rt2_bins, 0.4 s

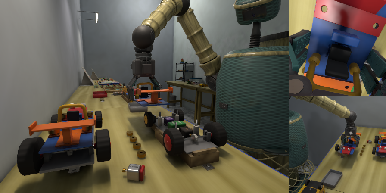R 631 66 132, 0 0 -100, -99 -11 0, 95. Camera 758 681 246, -21 -96 -18, -98 21 0

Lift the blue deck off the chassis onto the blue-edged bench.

0 162 74 129 128 128 127 59
